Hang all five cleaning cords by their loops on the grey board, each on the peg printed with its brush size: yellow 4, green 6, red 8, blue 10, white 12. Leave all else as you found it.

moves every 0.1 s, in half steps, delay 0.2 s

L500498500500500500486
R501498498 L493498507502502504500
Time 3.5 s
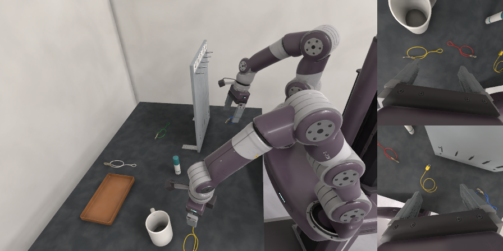C537 R534655464468594493478500598094e595566425 L492669358489596525542482589094e554574342

R503498500 L480498518506506509485
L461500531508510516500
L443500546512514521486
L432500558514518525500
L427500561515520528485
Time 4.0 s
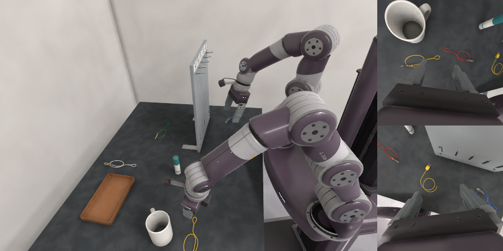C537 R534655464468594493478500598094e595566425 L486669363484594530548481586052e552575343

L429498560515520528500
L434498556513518526500
L444498548511514522500
L454498541508512520500
L466498530507510517500
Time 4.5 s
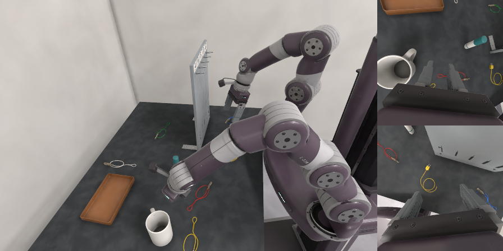C537 R534655464468594493478500598094e595566425 L468670378471585544566484574036e543581346

L478498521506506512500
L486498512
L495498504502502504500
L500498500
hold
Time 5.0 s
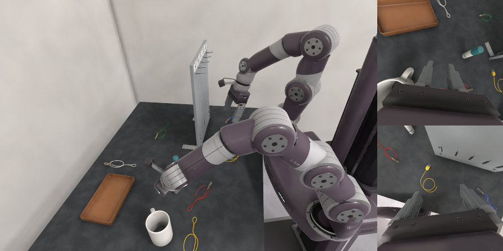C537 R534655464468594493478500598094e595566425 L461670385466580550571487569036e538585348

hold
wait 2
L503496500
hold
hold
L503498500
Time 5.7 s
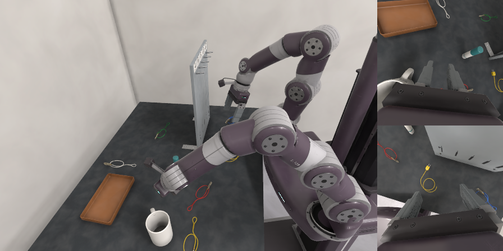C537 R534655464468594492478500598094e595566425 L461670385466579551572487568036e538585348

B501500497
B505500489
B510500477
B515501465
B520501454
B524500444
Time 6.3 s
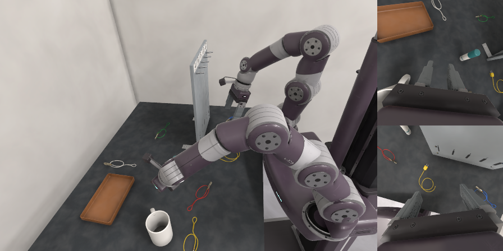C537 R535655467468594494483500599094e594566425 L459669391468579552575488565036e535585350

B527500436
B530500429
B533500424
B534499421
B535499419
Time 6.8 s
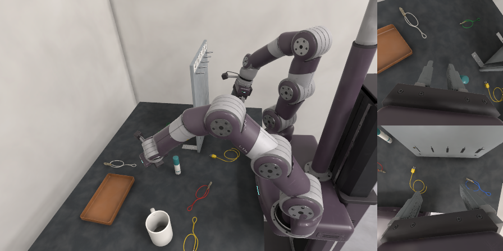C537 R540655479467594501505500600094e588566425 L449670422480579558588488547036e515585364

B535500419
B534500421
B532500425
B529500431
B526500438
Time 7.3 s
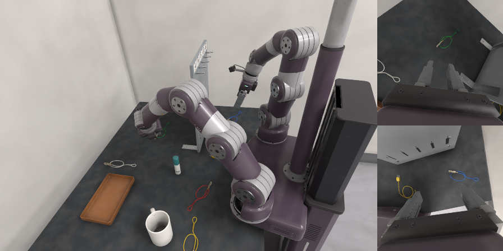C537 R549655494469594511534500594094e581566428 L446670465498579561597487519036e493585390

B523500447
B519500457
B514500468
R501498498 B508500480
L502496497500500500500 B503500491
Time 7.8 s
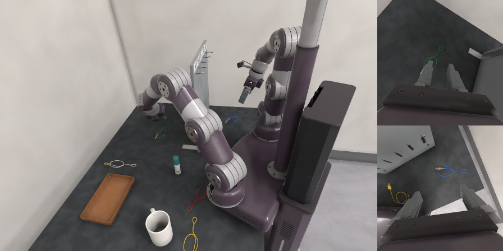C537 R558655502472594517552501586094e576566431 L451670494510579560599487500036e482585413

hold
hold
hold
hold
L495504514503502502500
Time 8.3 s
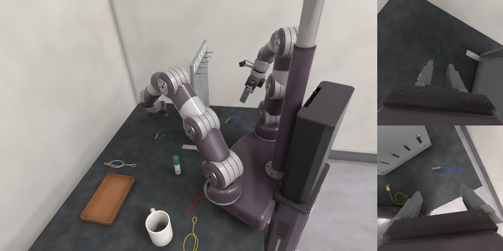C537 R560655502472594517554500584094e575566432 L453669497512579560599488497036e481585417

L492510529508506506500
L494530543511508508500
L498548548513510509500
L500558544510512510500
L500558534510510510500
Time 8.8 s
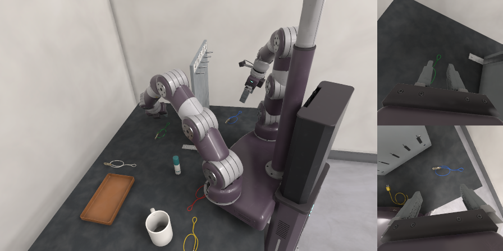C537 R560655503472594517554500584094e576566432 L452674504511576564599491492036e479589421

L502552526509508509500
L501540520507506507500
L501524513
L501510506503502502500
hold
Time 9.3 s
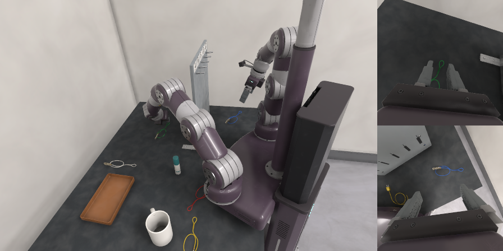C537 R560655503472594517554500584094e576566432 L452688513512573568599499484036e476601429

L501500498502500501500
hold
hold
L501498498500500500484
L502502497500504500500
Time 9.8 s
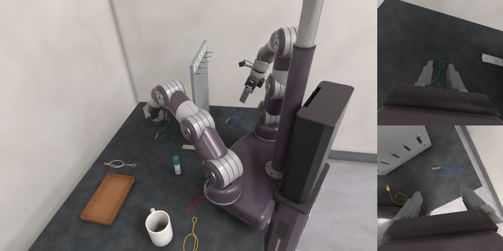C537 R560655503472594517554500584094e576566432 L452689513511572568599500483036e475602430

L502506497500506500500
L500508497501508498500
L500510497501508498500
L502510497502510501500
L502510497502510501500
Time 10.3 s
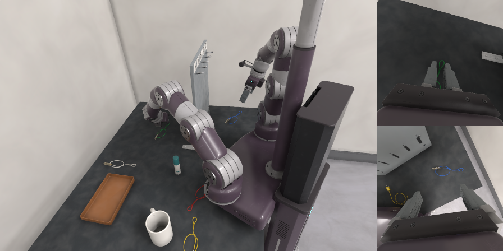C537 R560655503472594517554500584094e576566432 L452690513515572568598499479020e474604430

L502508497500508500500
L502508497500506500500
L501508498500504500500
L501508498
L503508500
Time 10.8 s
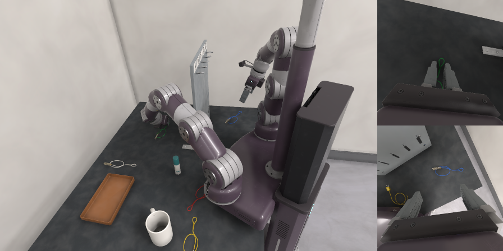C537 R560655503472594517554500584094e576566432 L452694513519572567596500472020e472607431

L503508500
L503508500
L501506498
L501506498
L500506500
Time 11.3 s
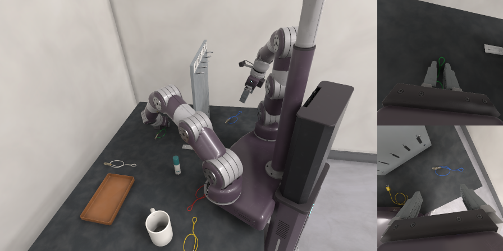C537 R560655503472594517554500584094e576566432 L453696513520572567596500472020e472609432

L501498498
hold
hold
hold
hold
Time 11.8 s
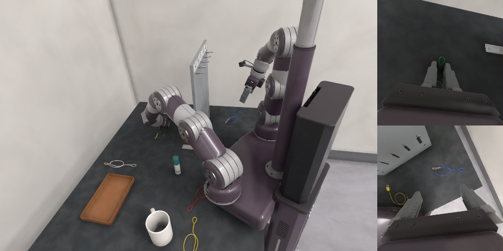C537 R560655503472594517554500584094e576566432 L453697513520572567596500472020e472609432

hold
L500498500500500500486
hold
hold
hold
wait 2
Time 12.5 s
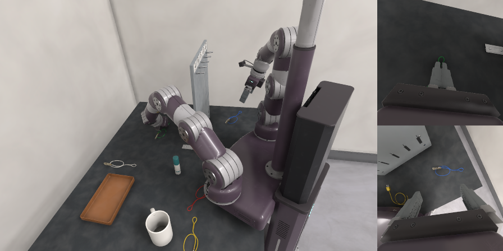C537 R560655503472594517554500584094e576566432 L453697513520572567596500472003e471609432

hold
L501476496
L500452490
L497424483
L493408475500500503500
L486402461501500508500
L478406448501500513500
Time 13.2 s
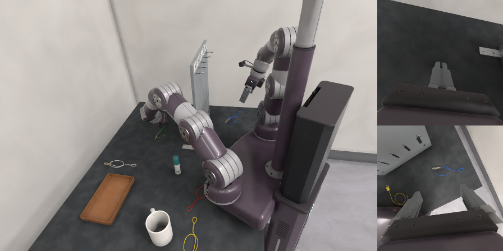C537 R560655503472594517554500584094e576566432 L452688512520572567596500472003e473603429

L475412441500498514500
L473416437500498514500
L476416434501498516500
L474418433501498516500
L475418431503498517500
